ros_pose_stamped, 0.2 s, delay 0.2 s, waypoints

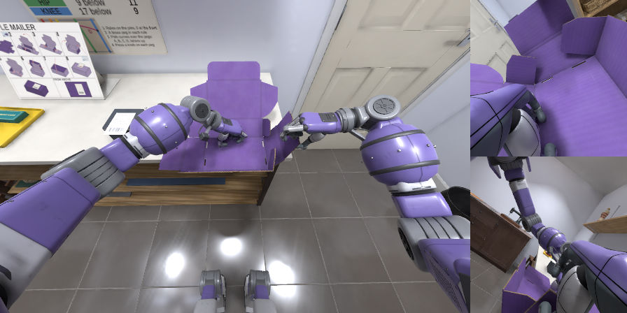R 449 -156 125, -1 57 -82, -2 82 57, 26, tips 17 18 107, 16 75 107, 6 44 75, -10 40 66. L 547 13 -3, 1 1 -100, -32 95 0, 22, tips 16 -21 105, 17 -71 106, 6 -44 72, -10 -40 65. Base. Head 0 56. Camera 157 0 491, 56 0 -83, 0 -100 0
right_pose: {position: {x: 0.4489, y: -0.1563, z: 0.1254}, orientation: {x: 0.009, y: -0.955, z: -0.298, w: 0.001}}
right_gripper: {position: 0.0262}
right_thumb: {thumb_x: 0.0168, thumb_y: 0.0182, thumb_z: 0.1067}
right_index: {index_x: 0.0163, index_y: 0.0751, index_z: 0.1072}
right_middle: {middle_x: 0.0059, middle_y: 0.0439, middle_z: 0.0745}
right_ring: {ring_x: -0.0100, ring_y: 0.0402, ring_z: 0.0661}
left_pose: {position: {x: 0.5472, y: 0.0128, z: -0.0030}, orientation: {x: -0.162, y: 0.987, z: 0.002, w: 0.004}}
left_gripper: {position: 0.0215}
left_thumb: {thumb_x: 0.0159, thumb_y: -0.0208, thumb_z: 0.1052}
left_index: {index_x: 0.0170, index_y: -0.0711, index_z: 0.1057}
left_middle: {middle_x: 0.0062, middle_y: -0.0436, middle_z: 0.0722}
left_ring: {ring_x: -0.0098, ring_y: -0.0401, ring_z: 0.0646}
base: {forward: 0.0000, left: 0.0000, turn_left: 0.000}
head: {pan: 0.001, tilt: 0.978}

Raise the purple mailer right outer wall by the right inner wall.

right_pose: {position: {x: 0.4490, y: -0.0721, z: 0.1403}, orientation: {x: 0.002, y: -0.954, z: -0.299, w: 0.002}}
right_gripper: {position: 0.0254}
right_thumb: {thumb_x: 0.0165, thumb_y: 0.0191, thumb_z: 0.1066}
right_index: {index_x: 0.0162, index_y: 0.0751, index_z: 0.1072}
right_middle: {middle_x: 0.0063, middle_y: 0.0438, middle_z: 0.0743}
right_ring: {ring_x: -0.0098, ring_y: 0.0404, ring_z: 0.0659}
left_pose: {position: {x: 0.5450, y: 0.0134, z: -0.0161}, orientation: {x: -0.161, y: 0.987, z: 0.000, w: 0.000}}
left_gripper: {position: 0.0254}
left_thumb: {thumb_x: 0.0162, thumb_y: -0.0206, thumb_z: 0.1059}
left_index: {index_x: 0.0160, index_y: -0.0749, index_z: 0.1077}
left_middle: {middle_x: 0.0062, middle_y: -0.0437, middle_z: 0.0717}
left_ring: {ring_x: -0.0098, ring_y: -0.0400, ring_z: 0.0639}
base: {forward: 0.0008, left: 0.0000, turn_left: 0.000}
